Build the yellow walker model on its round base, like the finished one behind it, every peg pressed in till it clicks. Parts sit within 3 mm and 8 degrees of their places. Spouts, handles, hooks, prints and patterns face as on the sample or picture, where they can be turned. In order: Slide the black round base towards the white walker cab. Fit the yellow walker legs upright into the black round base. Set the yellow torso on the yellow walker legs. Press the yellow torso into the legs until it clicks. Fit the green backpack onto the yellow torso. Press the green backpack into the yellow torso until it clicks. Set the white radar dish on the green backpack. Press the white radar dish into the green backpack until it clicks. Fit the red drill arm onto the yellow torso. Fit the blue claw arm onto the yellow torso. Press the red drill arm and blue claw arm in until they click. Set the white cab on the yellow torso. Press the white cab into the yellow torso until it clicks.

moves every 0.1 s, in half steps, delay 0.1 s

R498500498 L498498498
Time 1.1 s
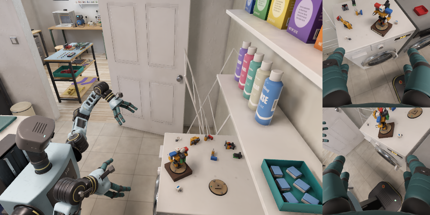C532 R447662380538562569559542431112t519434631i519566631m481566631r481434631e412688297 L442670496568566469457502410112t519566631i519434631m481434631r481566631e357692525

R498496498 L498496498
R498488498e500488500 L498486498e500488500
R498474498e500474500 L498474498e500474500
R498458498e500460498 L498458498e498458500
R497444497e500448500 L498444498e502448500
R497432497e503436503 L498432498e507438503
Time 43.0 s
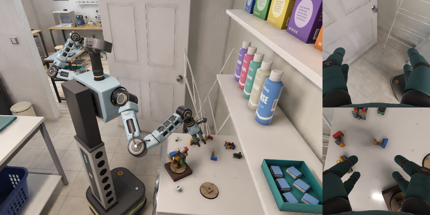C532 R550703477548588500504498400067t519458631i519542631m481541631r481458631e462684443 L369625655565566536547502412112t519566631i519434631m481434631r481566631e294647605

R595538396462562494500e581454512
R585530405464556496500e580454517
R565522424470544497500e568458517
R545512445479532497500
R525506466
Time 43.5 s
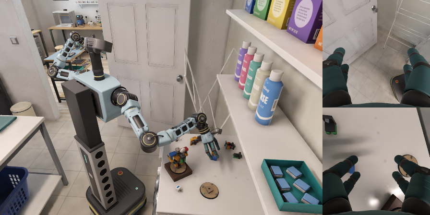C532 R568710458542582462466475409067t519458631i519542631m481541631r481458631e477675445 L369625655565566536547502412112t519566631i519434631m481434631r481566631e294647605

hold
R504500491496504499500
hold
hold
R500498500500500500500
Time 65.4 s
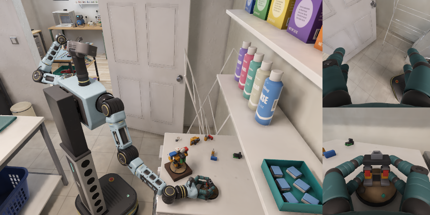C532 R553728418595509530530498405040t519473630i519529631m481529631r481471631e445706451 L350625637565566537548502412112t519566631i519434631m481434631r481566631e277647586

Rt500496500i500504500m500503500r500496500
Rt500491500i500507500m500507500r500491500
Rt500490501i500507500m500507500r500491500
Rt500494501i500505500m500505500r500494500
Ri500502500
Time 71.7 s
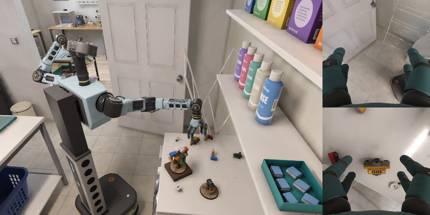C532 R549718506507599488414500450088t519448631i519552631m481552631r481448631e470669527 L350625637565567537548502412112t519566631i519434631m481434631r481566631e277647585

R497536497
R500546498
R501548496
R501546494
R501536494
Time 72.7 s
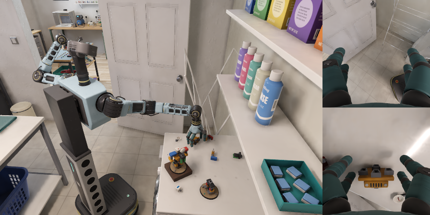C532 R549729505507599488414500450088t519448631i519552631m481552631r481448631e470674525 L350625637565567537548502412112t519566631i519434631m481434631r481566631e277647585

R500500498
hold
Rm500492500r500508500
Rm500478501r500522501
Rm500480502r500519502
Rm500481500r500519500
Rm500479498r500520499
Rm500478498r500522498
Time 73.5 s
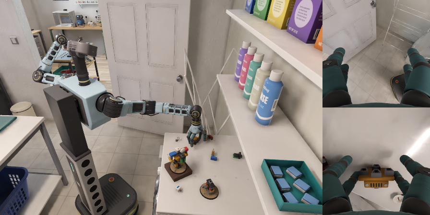C532 R549729505507599488414500450088t519448631i519552631m481540633r481460633e470674525 L350625637565567537548502412112t519566631i519434631m481434631r481566631e277647585

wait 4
R500494498
R499484496
R501466494498500498500
R503446485495498495500
R505430466488496484500
R508420445480492474500
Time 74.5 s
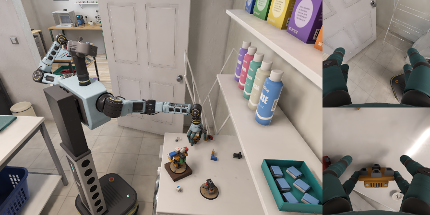C532 R549725504508599487414500450088t519448631i519552631m481540633r481460633e470673526 L350625637565567537548502412112t519566631i519434631m481434631r481566631e277647586

R510416420471486462500
R514414400464480451500e455530519
R517414385461474445500e453540511
R519414379458468442500e457546502
R521412378458466442500e466552487
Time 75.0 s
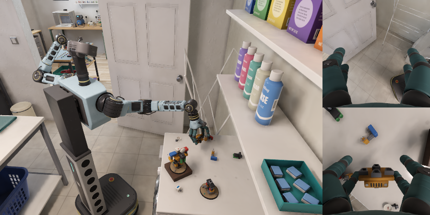C532 R552709490534590472421512440088t519448631i519552631m481540633r481460633e463676529 L350625637565567537548502412112t519566631i519434631m481434631r481566631e277647586

R523410378460464441500
R526408379462464441500
R526406379461466439500
R522408380462466441500
R515412378462464443500
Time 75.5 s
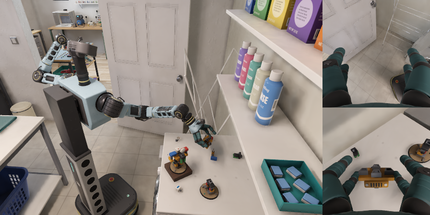C532 R558692467571561466444520420088t519448631i519552631m481540633r481460633e459686525 L350625637565567537548502412112t519566631i519434631m481434631r481566631e277647585

R503422370466458448500e510588366
R492434364467450456500
R478458361473442463500
R469484364476434468500
R465518373483432469500
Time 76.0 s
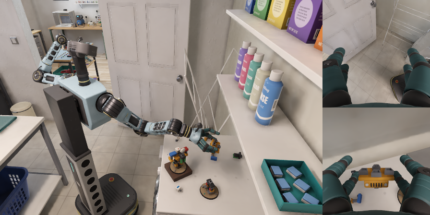C532 R560679445592530477471515405088t519448631i519552631m481540633r481460633e461702500 L350625637565567537548502412112t519566631i519434631m481434631r481566631e277647586

R465546383488434464500
R467578401492440457500e481506383
R470602415497450449500e491494408
R477612436499462451500
R483610455501476459500
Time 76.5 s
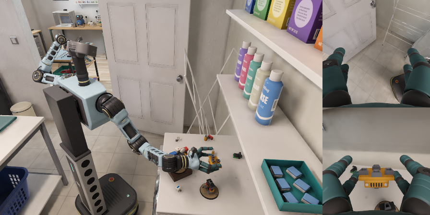C532 R554688423598505521520505402088t519448631i519552631m481540633r481460633e458706471 L350625637565566537548502412112t519566631i519434631m481434631r481566631e277647586

R490588474500488471500
R493566487500494484500
R497538495
hold
hold
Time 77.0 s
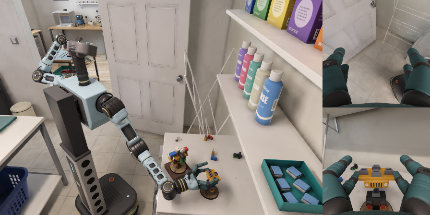C532 R552704417594486532532500405088t519448631i519552631m481540633r481460633e459704463 L350625637565566537548502412112t519566631i519434631m481434631r481566631e277647586

hold
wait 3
R498500502
hold
hold
hold
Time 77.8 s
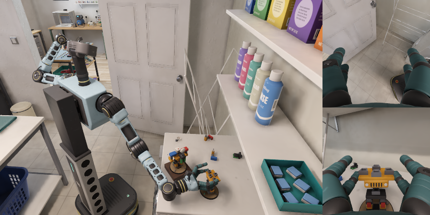C532 R551705417594486532532500405088t519448631i519552631m481540633r481460633e458704463 L350625637565567537548502412112t519566631i519434631m481434631r481566631e277647586

hold
R500502502502500498500
R500506502501502496500
R500512502
R500516500501502496500
R498514500
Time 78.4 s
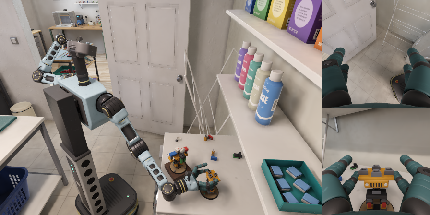C532 R552706417594484531531500405088t519448631i519552631m481540633r481460633e459704463 L350625637565567537548502412112t519566631i519434631m481434631r481566631e277647586

R498512500
hold
R500504500
hold
hold
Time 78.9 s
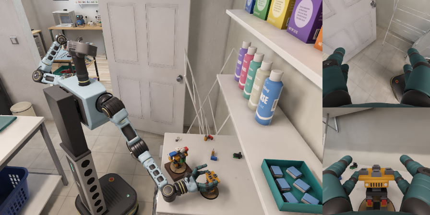C532 R552708417594483531531500405088t519448631i519552631m481540633r481460633e459704463 L350625637565567537548502412112t519566631i519434631m481434631r481566631e277647586

hold
Rm500511500r500489500
Rm500516499r500484499
Rm500519497r500481497
Rm500509498r500491498
Rm500498499r500502499
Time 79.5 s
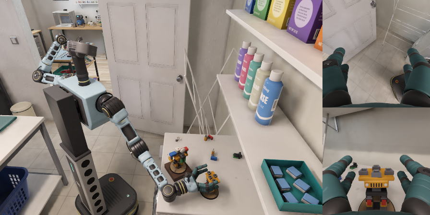C532 R552708417594483531531500405088t519448631i519552631m481555632r481445632e459704463 L350625637565566537548502412112t519566631i519434631m481434631r481566631e277647586

Rm500493500r500507500
hold
Rm500496500r500504500
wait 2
R500490500
R500482500
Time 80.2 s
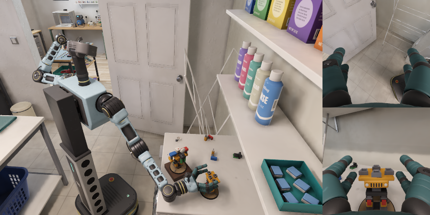C532 R552708417594483531531500405088t519448631i519552631m481549631r481451631e459704463 L350625637565566537548502412112t519566631i519434631m481434631r481566631e277647586

R500470500498500502500
R500464500498500509500
R502466502494500518500
R505474503492500527500
R507482503490500529500
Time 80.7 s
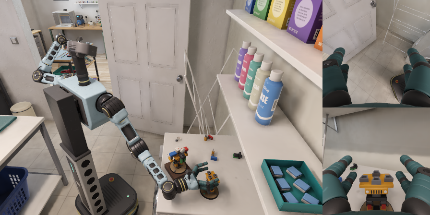C532 R552703417594487531531500405088t519448631i519552631m481549631r481451631e458705464 L350625637565567537548502412112t519566631i519434631m481434631r481566631e277647586

R506488501491500525500
R504492501495500515500
R502496502498500509500
hold
hold
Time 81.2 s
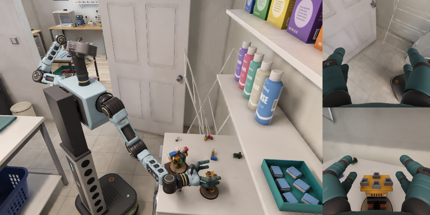C532 R553701418595503531531500405088t519448631i519552631m481549631r481451631e457705463 L350625637565566537548502412112t519566631i519434631m481434631r481566631e277647586

hold
hold
Rm500484500r500516500
Rm500478500r500522500
hold
Rm500489499
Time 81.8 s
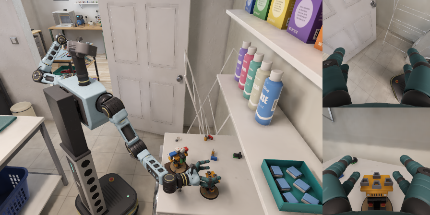C532 R553701418595503531531500405088t519448631i519552631m481538632r481462632e457705463 L350625637565566537548502412112t519566631i519434631m481434631r481566631e277647586

hold
hold
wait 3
R500504500
R500510500
R500516500
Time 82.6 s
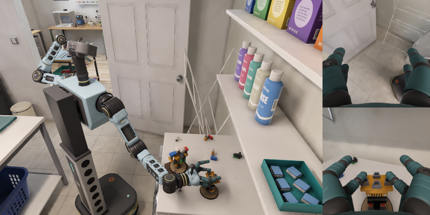C532 R553701418595503531531500405088t519448631i519552631m481527631r481473631e457705463 L350625637565566537548502412112t519566631i519434631m481434631r481566631e277647586

R500518500
R500518500
R500520500
R500524500m500499500r500501500
R502530500
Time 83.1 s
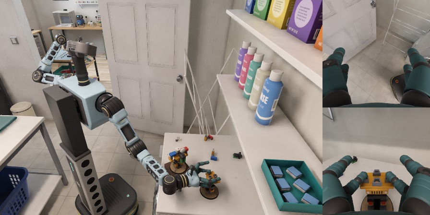C532 R553703418595502531531500405088t519448631i519552631m481527631r481474631e457705463 L350625637565566537548502412112t519566631i519434631m481434631r481566631e277647586

R504532499m500499501r500499500
R506532499m500500501r500498500
R506532499m500501501r500494500
Rr500492500
hold
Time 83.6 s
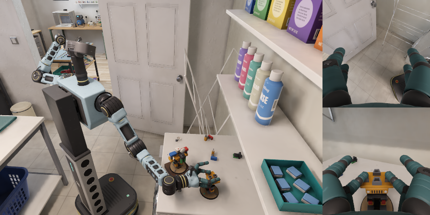C532 R553704418595501531531499405088t519448631i519552631m481526632r481476631e457705462 L349625637565566537548502412112t519566631i519434631m481434631r481566631e277647586

R506532501499498506500
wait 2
R504524501
R504518501
R504506501
R500494500
R483486496
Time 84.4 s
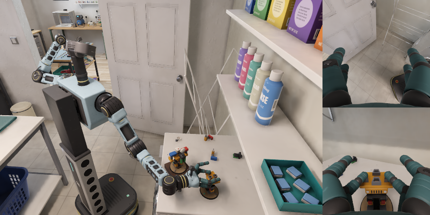C532 R553704418595502531531500405088t519448631i519552631m481525632r481475630e457705462 L350625637565566537548502412112t519566631i519434631m481434631r481566631e277647586

R465480490m500504499r500498502
R451480484m500505499
R449484485m500501499r500502501
R462490488r500502500
Rm500498500
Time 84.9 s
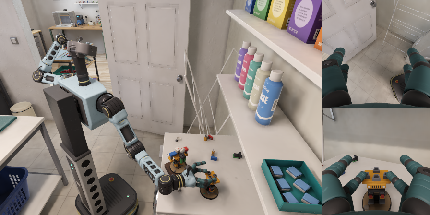C532 R547701416595504531531500405088t519448631i519552631m481529631r481472632e454707462 L350625637565567537548502412112t519566631i519434631m481434631r481566631e277647586

Rr500501499
hold
hold
hold
R495498497499500504500t500506500i500495500m500504500r500496500
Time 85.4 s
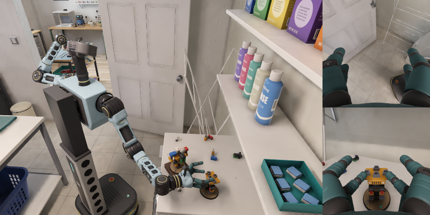C532 R545701415595504531531500405088t519448631i519552631m481527631r481473631e452707462 L350625637565567537548502412112t519566631i519434631m481434631r481566631e277647586

R490494494501502512500t500512500i500489500
R481486488500504527500t500512500i500489500r500497500e491500488
R471480482499506541500t500512500i500489500
R459470474496510554500t500512500i500489500
R452464468494516563500t500505500i500489500
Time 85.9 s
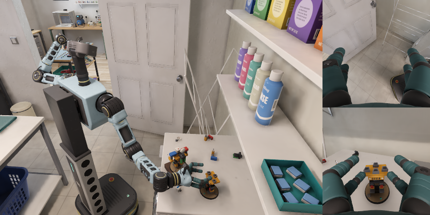C532 R542699413594518530529504404062t519462631i519540631m481530631r481470631e451707461 L350625637565567537548502412112t519566631i519434631m481434631r481566631e277647586

R450460468489522566500t500505500i500495500
R454460471487526567500t500501500
R463464480481526562500t500507499i500492498m500491498r500509498
R472470486482524555500t500501500i500498499m500499500r500501500
R482478492483518543500i500498500m500501500r500499500
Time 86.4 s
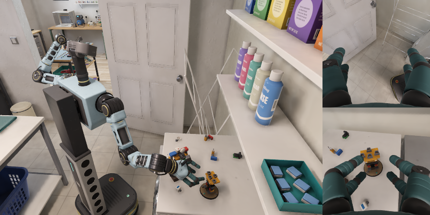C532 R533693408581558514513506401043t519471631i519530631m481527630r481473630e447704450 L350625637565566537548502412112t519566631i519434631m481434631r481566631e277647586

R489486496488512529500m500504501
R494492499
hold
R498498500498500502500
hold
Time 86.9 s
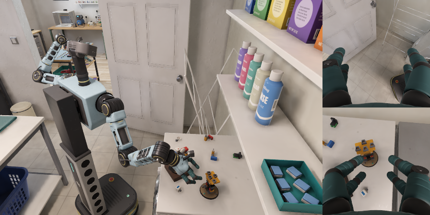C532 R530691407571571504505501400045t519469631i519530631m481530631r481470631e448700444 L350625637565566537548502412112t519566631i519434631m481434631r481566631e277647586

R500500500
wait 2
B505500500
B514500500
B525500500
B535500500
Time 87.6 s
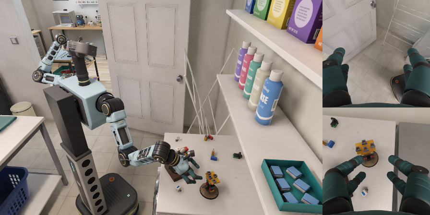C532 R531691407571571504505501400045t519469631i519530631m481530631r481470631e449700445 L350625637565566537548502412112t519566631i519434631m481434631r481566631e278647587

B544499499
B552499499
B558499499
B562500500
B565500499
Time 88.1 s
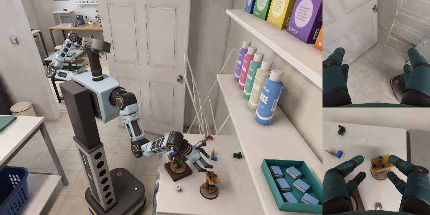C532 R548691425571571504505500400045t519469631i519530631m481530631r481470631e465700462 L368625655565566537547502412112t519566631i519434631m481434631r481566631e295647604

B567500499
B568499499
B566499500
B562499499
B556500499
